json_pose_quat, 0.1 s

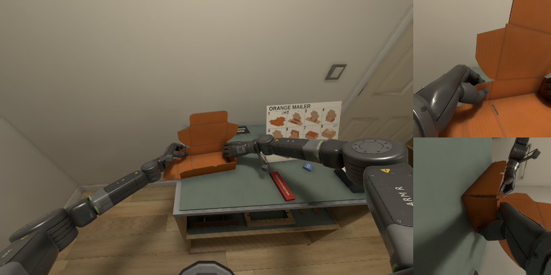R 629 -131 839, 69 18 -70, -26 96 -1, 4, tips 15 44 123, 21 63 123, 4 63 125, -12 62 121, -28 66 109. L 621 114 854, 44 -68 -58, -89 -26 -38, 0, tips 19 -43 123, 22 -55 126, 4 -51 125, -12 -47 122, -27 -47 108. Base. Head 0 38. Camera 97 1 1397, 76 0 -65, 0 -100 0
{"right": {"position": [0.629, -0.131, 0.839], "rotation": [0.386, -0.125, 0.913, 0.045], "gripper": 0.004, "thumb": [0.015, 0.044, 0.123], "index": [0.021, 0.063, 0.123], "middle": [0.004, 0.063, 0.125], "ring": [-0.012, 0.062, 0.121], "little": [-0.028, 0.066, 0.109]}, "left": {"position": [0.621, 0.114, 0.854], "rotation": [0.114, 0.658, -0.599, 0.441], "gripper": 0.000, "thumb": [0.019, -0.043, 0.123], "index": [0.022, -0.055, 0.126], "middle": [0.004, -0.051, 0.125], "ring": [-0.012, -0.047, 0.122], "little": [-0.027, -0.047, 0.108]}, "base": [0.000, 0.000, 0.000], "head": [-0.002, 0.664]}

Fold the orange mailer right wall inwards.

{"right": {"position": [0.628, -0.131, 0.833], "rotation": [0.395, -0.131, 0.908, 0.057], "gripper": 0.000, "thumb": [0.018, 0.077, 0.103], "index": [0.020, 0.054, 0.121], "middle": [0.005, 0.054, 0.121], "ring": [-0.012, 0.060, 0.120]}, "left": {"position": [0.622, 0.113, 0.849], "rotation": [0.113, 0.660, -0.599, 0.439], "thumb": [0.014, -0.069, 0.109], "index": [0.018, -0.028, 0.112], "middle": [0.004, -0.044, 0.121], "ring": [-0.011, -0.043, 0.120]}, "head": [-0.003, 0.663]}
